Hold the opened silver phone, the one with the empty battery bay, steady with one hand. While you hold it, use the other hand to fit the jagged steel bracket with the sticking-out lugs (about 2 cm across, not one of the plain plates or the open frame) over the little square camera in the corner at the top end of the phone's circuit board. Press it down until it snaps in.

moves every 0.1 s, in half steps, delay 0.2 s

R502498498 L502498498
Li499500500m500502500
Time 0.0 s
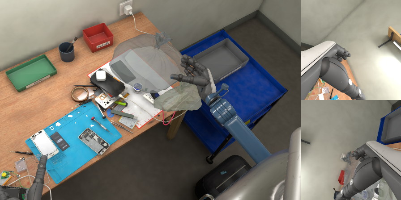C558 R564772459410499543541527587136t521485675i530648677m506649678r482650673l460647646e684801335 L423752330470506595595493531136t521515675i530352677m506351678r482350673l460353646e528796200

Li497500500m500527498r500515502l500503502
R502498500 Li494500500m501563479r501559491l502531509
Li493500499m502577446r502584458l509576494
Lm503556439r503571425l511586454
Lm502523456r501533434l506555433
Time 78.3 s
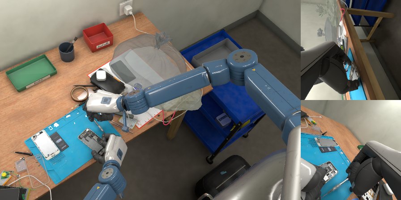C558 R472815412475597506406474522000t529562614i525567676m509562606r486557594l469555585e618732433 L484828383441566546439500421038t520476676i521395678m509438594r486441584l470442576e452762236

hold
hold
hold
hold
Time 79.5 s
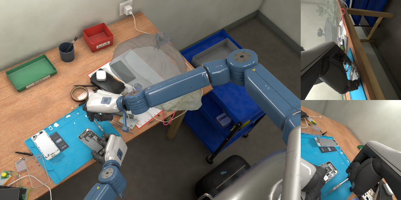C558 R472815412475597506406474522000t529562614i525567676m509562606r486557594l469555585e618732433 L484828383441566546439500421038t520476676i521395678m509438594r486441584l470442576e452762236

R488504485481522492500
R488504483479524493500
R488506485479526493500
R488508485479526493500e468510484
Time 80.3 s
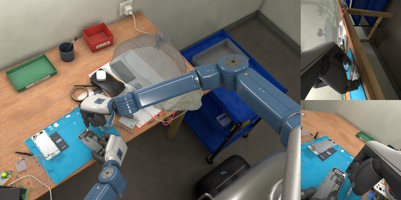C558 R467819406483597485416494554000t529562614i525567676m509562606r486557594l469555585e610736429 L484828383441566546439500421038t520476676i521395678m509438594r486441584l470442576e452762236

R499518496496508497500
hold
hold
hold
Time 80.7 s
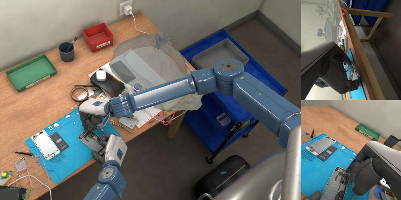C558 R466824405485597480422501562000t529562614i525567676m509562606r486557594l469555585e606740426 L484828383441566546439500421038t520476676i521395678m509438594r486441584l470442576e452762236

hold
R502502498
R503508496
R503510496
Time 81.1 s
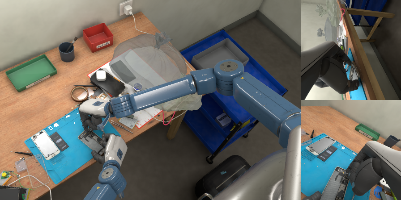C558 R466823405485597480422500562000t529562614i525567676m509562606r486557594l469555585e607740426 L484828383441566546439500421038t520476676i521395678m509438594r486441584l470442576e452762236

R502506500
R502504500
R502504500
hold
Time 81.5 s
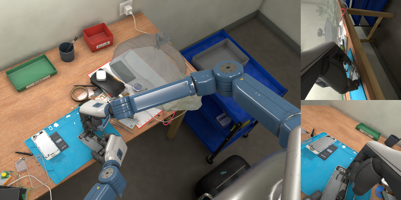C558 R467826404485597480421500562000t529562614i525567676m509562606r486557594l469555585e606741425 L484828383441566546439500421038t520476676i521395678m509438594r486441584l470442576e452762236

R502500500
hold
Ri499502501
hold
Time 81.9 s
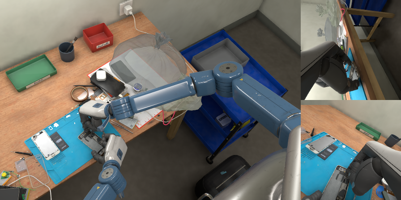C558 R466826404485597480421500562000t529562614i525566676m509562606r486557594l469555585e606742425 L484828383441566546439500421038t520476676i521395678m509438594r486441584l470442576e452762236

R504500499i499503501
Ri500501500
R506502499
R506502497
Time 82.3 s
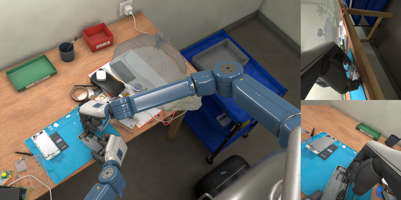C558 R467826404484597480421500562000t529562614i524567677m509562606r486557594l469555585e606742425 L484828383441566546439500421038t520476676i521395678m509438594r486441584l470442576e452762236

hold
Ri500499500
hold
hold
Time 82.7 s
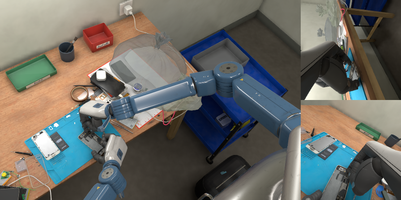C558 R467826404484597480421500562000t529562614i524569677m509562606r486557594l469555585e607742425 L484828383441566546439500421038t520476676i521395678m509438594r486441584l470442576e452762236

hold
Ri499501500
hold
Ri499500500
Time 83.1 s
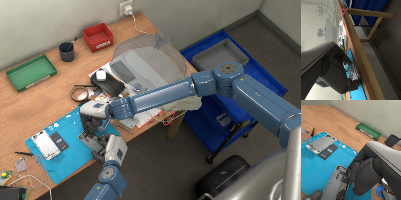C558 R467826404484597480421500562000t529562614i524568677m509562606r486557594l469555585e607742425 L484828383441566546439500421038t520476676i521395678m509438594r486441584l470442576e452762236

Ri499502501
Ri499501500
Ri500501500
hold
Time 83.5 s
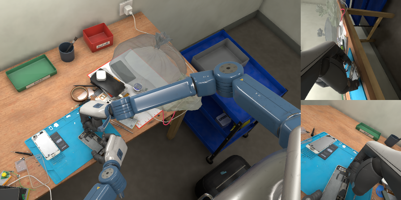C558 R467826404484597480421500562000t529562614i524568677m509562606r486557594l469555585e607742425 L484828383441566546439500421038t520476676i521395678m509438594r486441584l470442576e452762236

Ri499503501
hold
Ri499504501
hold
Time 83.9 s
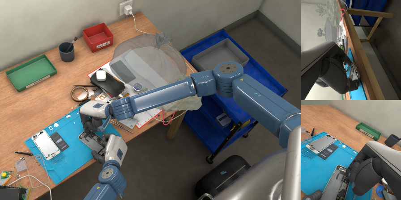C558 R467826404484597480421500562000t529562614i525566676m509562606r486557594l469555585e607742425 L484828383441566546439500421038t520476676i521395678m509438594r486441584l470442576e452762236

hold
Ri499505501
hold
hold
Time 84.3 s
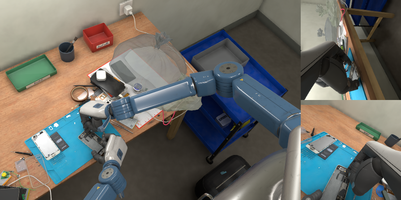C558 R467826404484597480421500562000t529562614i525566676m509562606r486557594l469555585e607742425 L484828383441566546439500421038t520476676i521395678m509438594r486441584l470442576e452762236

Ri498506502
hold
hold
hold
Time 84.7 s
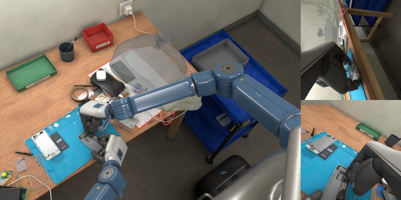C558 R467826404484597480421500562000t529562614i525567677m509562606r486557594l469555585e607742425 L484828383441566546439500421038t520476676i521395678m509438594r486441584l470442576e452762236

hold
hold
Ri499504501
hold
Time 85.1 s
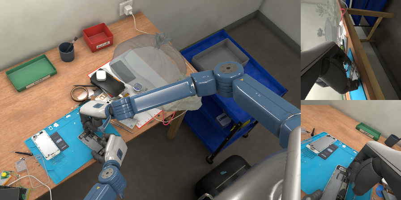C558 R467826404484597480421500562000t529562614i524568677m509562606r486557594l469555585e607742425 L484828383441566546439500421038t519476676i521395678m509438594r486441584l470442576e452762236

hold
R504498499i499505502
R504496499i498506502
Ri499504501
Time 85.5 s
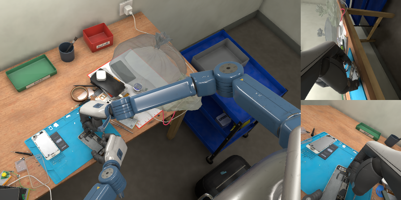C558 R467826404484597480421500562000t529562614i524569677m509562606r486557594l469555585e607742425 L484828383441566546439500421038t519476676i521395678m509438594r486441584l470442576e452762236

Ri499500500
R504500499i499501500
R504502499i499502500
Ri500498499
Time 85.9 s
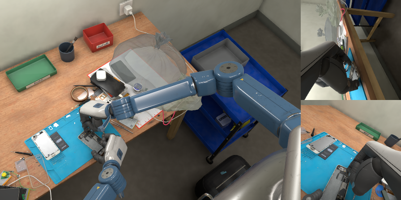C558 R467826404485597480421500562000t529562614i524572678m509562606r486557594l469555585e607742425 L484828383441566546439500421038t519476676i521395678m509438594r486441584l470442576e452762236

R504500497
hold
R504498497
R506498497i499503501
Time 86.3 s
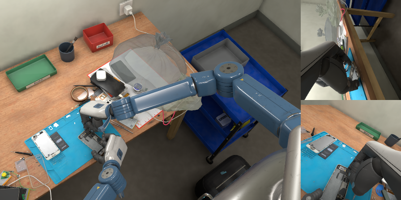C558 R467826404485597480421500562000t529562614i525566676m509562606r486557594l469555585e607742425 L484828383441566546439500421038t519476676i521395678m509438594r486441584l470442576e452762236

hold
hold
R502498500i500502501
hold
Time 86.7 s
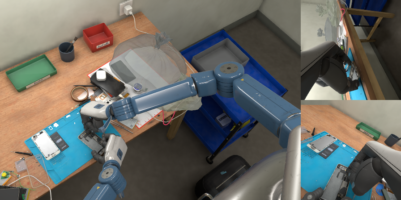C558 R468826403484597480421500562000t529562614i525567677m509562606r486557594l469555585e608742425 L484828383441566546439500421038t519476676i521395678m509438594r486441584l470442576e452762236

hold
hold
Ri499500500
hold
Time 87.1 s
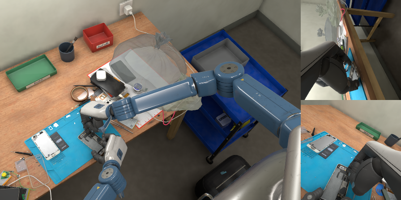C558 R468826403485597480421500562000t529562614i525568677m509562606r486557594l469555585e608742425 L484828383441566546439500421038t519476676i521395678m509438594r486441584l470442576e452762236

R502498500
R502494500i500501500
R502488502
R505484507i500501500e499488506
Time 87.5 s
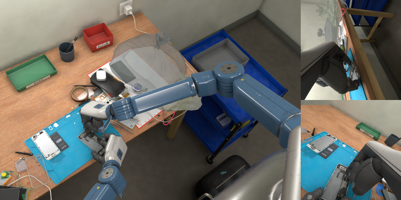C558 R468826403485597480421500562000t529562614i524568677m509562606r486557594l469555585e608742425 L484828383441566546439500421038t519476676i521395678m509438594r486441584l470442576e452762236

R510484515e505484509
R517486524i500502501e514484512
R518488528
R513494519
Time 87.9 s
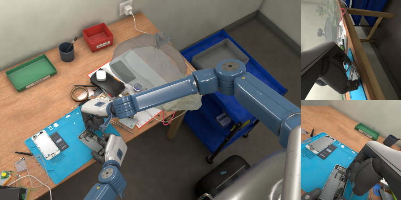C558 R469824405484597480422500562000t529562614i525565676m509562606r486557594l469555585e608740426 L484828383441566546439500421038t519476676i521395678m509438594r486441584l470442576e452762236

Ri499502501
hold
hold
R504498481502498500500
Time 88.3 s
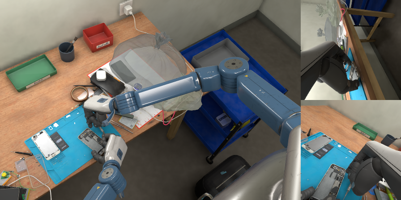C558 R471823409484597480421500562000t529562614i525567677m509562606r486557594l469555585e611738428 L484828383441566546439500421038t519476676i521395678m509438594r486441584l470442576e452762236

R503500465504498497500
R503506461506498497500
R501510474507498495500
R502512486
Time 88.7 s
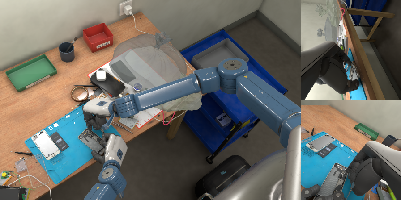C558 R471823404486597481421500561000t529562614i524568677m509562606r486557594l469555585e610739427 L484828383441566546439500421038t519476676i521395678m509438594r486441584l470442576e452762236

R501508496
R504508501
R502504500
R502502500
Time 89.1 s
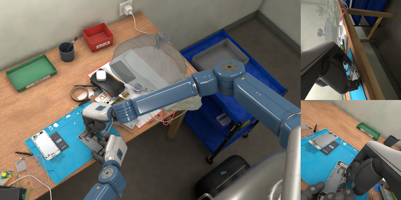C558 R471826402488598484420500561000t529562614i524568677m509562606r486557594l469555585e608741426 L484828383441566546439500421038t519476676i521395678m509438594r486441584l470442576e452762236

Ri500498499
hold
Ri500497499
Ri500499500
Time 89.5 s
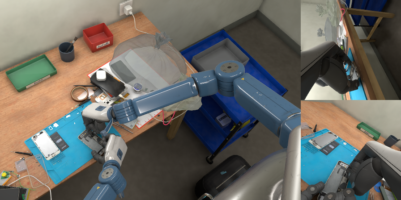C558 R471826402488598484420500560000t529562614i525567676m509562606r486557594l469555585e608741426 L484828383441566546439500421038t519476676i521395678m509438594r486441584l470442576e452762236

Ri500498500
Ri500501500
hold
R502498500
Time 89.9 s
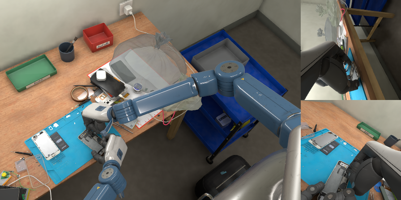C558 R471826402488598484420500560000t529562614i525567676m509562606r486557594l469555585e608741426 L484828383441566546439500421038t519476676i521395678m509438594r486441584l470442576e452762236

R500498502i499503501
R498498502i499504501
R498498502
R498498502
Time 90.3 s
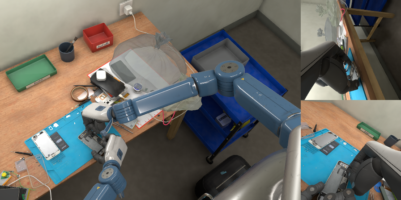C558 R471826402488598484420500560000t529562614i525567676m509562606r486557594l469555585e608741425 L484828383441566546439500421038t519476676i521395678m509438594r486441584l470442576e452762236

R498498502i499507502
R498498502
R498498502i500501500
R498500502i500501501
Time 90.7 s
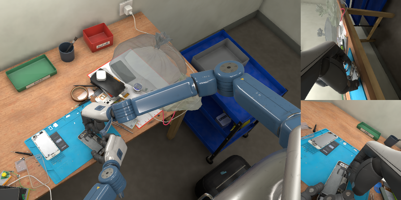C558 R470826402488598484420500560000t529562614i525567676m509562606r486557594l469555585e607741425 L484828383441566546439500421038t519476676i521395678m509438594r486441584l470442576e452762236

Ri501496499
R500500500i501495499
R500500500i500496499
Ri500496499
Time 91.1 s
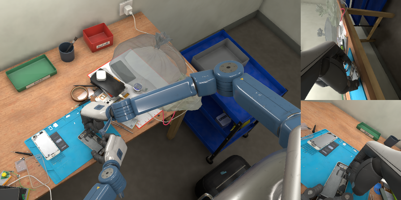C558 R469826403488598484420500561000t529562614i525567676m509562606r486557594l469555585e607741425 L484828383441566546439500421038t519476676i521395678m509438594r486441584l470442576e452762236

Ri499500500
Ri500502501
Ri499503501
Ri499503501
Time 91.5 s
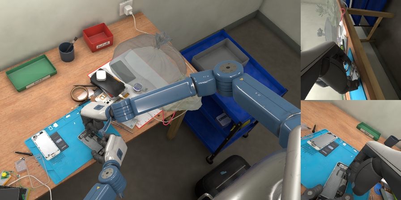C558 R469826403488598484420500560000t529562614i525564676m509562606r486557594l469555585e607741425 L484828383441566546439500421038t519476676i521395678m509438594r486441584l470442576e452762236

Ri499504501
hold
hold
R504500497i499504501e496494503
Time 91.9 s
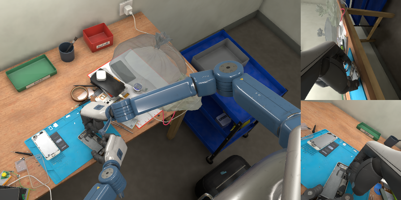C558 R469826403488598484420500560000t529562614i525566676m509562606r486557594l469555585e607741425 L484828383441566546439500421038t519476676i521395678m509438594r486441584l470442576e452762236

R507498495i499505502
R507496495i499506502
R506494497
R504488503i500499499
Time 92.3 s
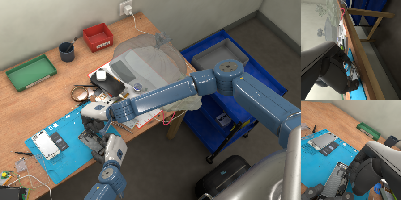C558 R470826402488598484420500560000t529562614i524569677m509562606r486557594l469555585e606740426 L484828383441566546439500421038t519476676i521395678m509438594r486441584l470442576e452762236

R503482510i500499500
R505482520
R508486527
R507490525
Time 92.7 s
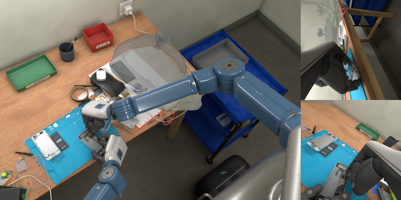C558 R470824404488598484420500561000t529562614i525567677m509562606r486557594l469555585e607739426 L484828383441566546439500421038t519476676i521395678m509438594r486441584l470442576e452762236

hold
hold
hold
hold
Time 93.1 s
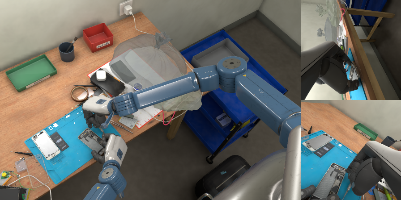C558 R471822408488598484420500561000t529562614i524568677m509562606r486557594l469555585e609737428 L484828383441566546439500421038t519476676i521395678m509438594r486441584l470442576e452762236

R504500485493500505500
R507504475487500510500
R507510477485500512500
R506512487485500512500
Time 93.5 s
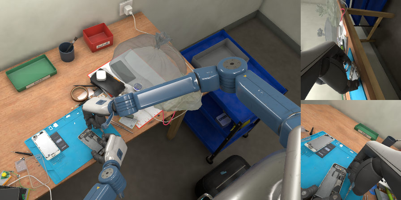C558 R471823405486597481420500560000t529562614i524568677m509562606r486557594l469555585e610738428 L484828383441566546439500421038t519476676i521395678m509438594r486441584l470442576e452762236

R505510495
R504510499
R502506500
R502504500
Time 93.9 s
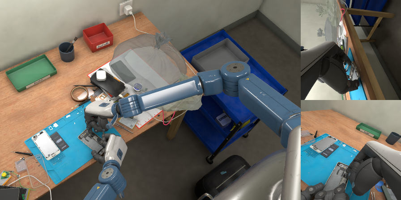C558 R471825403480594473420500560000t529562614i524568677m509562606r486557594l469555585e614743427 L484828383441566546439500421038t519476676i521395678m509438594r486441584l470442576e452762236

hold
R502500500i500499500
hold
hold
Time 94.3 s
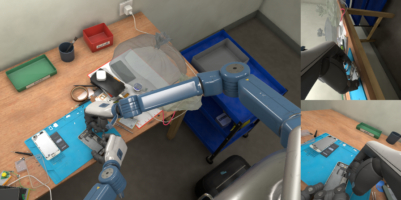C558 R471826403480594473420500560000t529562614i524568677m509562606r486557594l469555585e614744427 L484828383441566546439500421038t519476676i521395678m509438594r486441584l470442576e452762236

hold
Ri500502501
R500498500
R498498500e492494499
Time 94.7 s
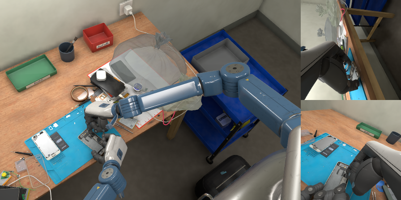C558 R471826403480594473420500560000t529562614i525566676m509562606r486557594l469555585e614744427 L484828383441566546439500421038t519476676i521395678m509438594r486441584l470442576e452762236

R496498501i499503501e490494499
Ri499501500e492496499
R498496502
R498496502
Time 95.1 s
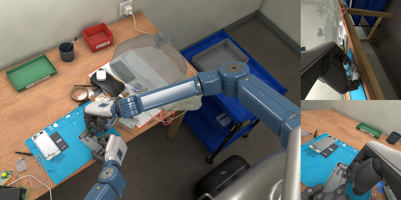C558 R470826403480594473420500560000t529562614i524568677m509562606r486557594l469555585e613743427 L484828383441566546439500421038t519476676i521395678m509438594r486441584l470442576e452762236

Ri500498500
R500498500i500499500
Ri500501500
R500498502i500501500
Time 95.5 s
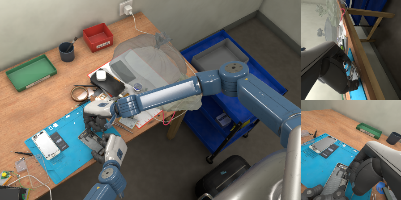C558 R470826403480594473420500560000t529562614i524568677m509562606r486557594l469555585e613743427 L484828383441566546439500421038t519476676i521395678m509438594r486441584l470442576e452762236

R500498502
hold
Ri499502501
hold
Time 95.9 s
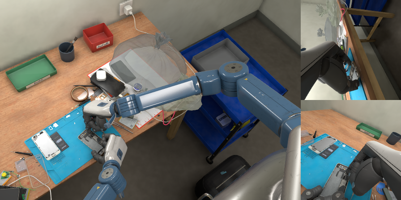C558 R469826404480594473420500560000t529562614i525565676m509562606r486557594l469555585e612743426 L484828383441566546439500421038t519476676i521395678m509438594r486441584l470442576e452762236

Ri500503501
hold
R504498497i500501500
R506498497
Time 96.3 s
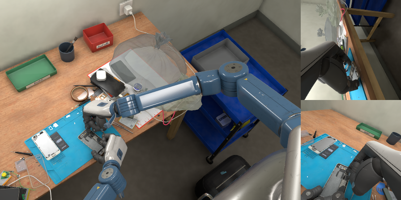C558 R469826404480594473420500560000t529562614i525567677m509562606r486557594l469555585e612743426 L484828383441566546439500421038t519476676i521395678m509438594r486441584l470442576e452762236

R506496497
R506492497i500499500
R504486499i500498500
R505482505i500499500
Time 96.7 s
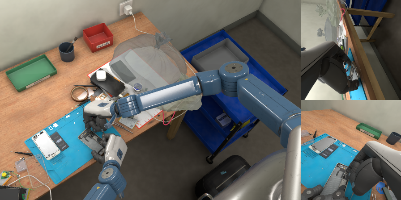C558 R470826403480594473420500560000t529562614i525568677m509562606r486557594l469555585e613743427 L484828383441566546439500421038t519476676i521395678m509438594r486441584l470442576e452762236

R506482515
R511486525i500501500
R511490525
R508494513
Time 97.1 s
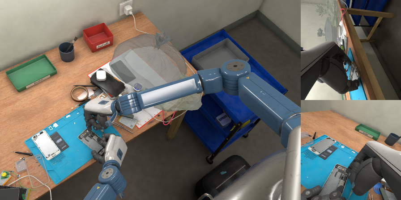C558 R470823405480594474420500560000t529562614i524568677m509562606r486557594l469555585e614741428 L484828383441566546439500421038t519476676i521395678m509438594r486441584l470442576e452762236

hold
hold
R498500486i499502501
R497504474
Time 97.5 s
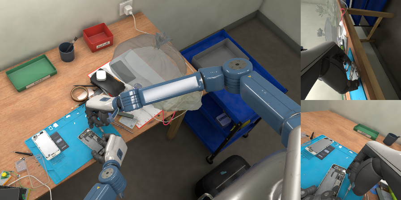C558 R472822408480594473420500560000t529562614i525565676m509562606r486557594l469555585e616740429 L484828383441566546439500421038t519476676i521395678m509438594r486441584l470442576e452762236

R496508472i500503501e487508492
R500512482e489506493
R501512492
R501510496
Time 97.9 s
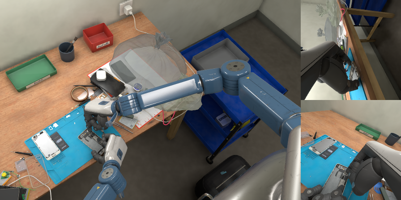C558 R470824404480594473420500560000t529562614i525567677m509562606r486557594l469555585e614741428 L484828383441566546439500421038t519476676i521395678m509438594r486441584l470442576e452762236

R502506500
hold
R500500500
hold
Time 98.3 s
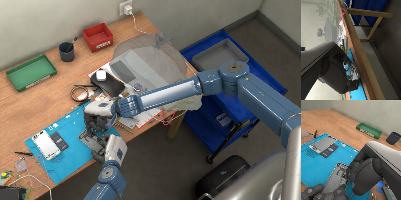C558 R470826403480594473420500560000t529562614i525568677m509562606r486557594l469555585e613743427 L484828383441566546439500421038t519476676i521395678m509438594r486441584l470442576e452762236

R498498502
R498498502i500498499
R498498502
R498498502i499501500
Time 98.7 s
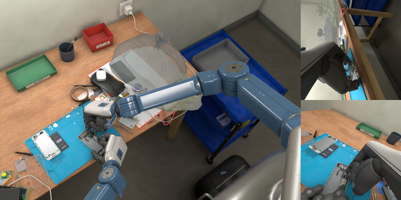C558 R470826403480594473420500560000t529562614i525568677m509562606r486557594l469555585e613743427 L484828383441566546439500421038t519476676i521395678m509438594r486441584l470442576e452762236

Ri500500501
R500498502
R500498502i500500501
hold
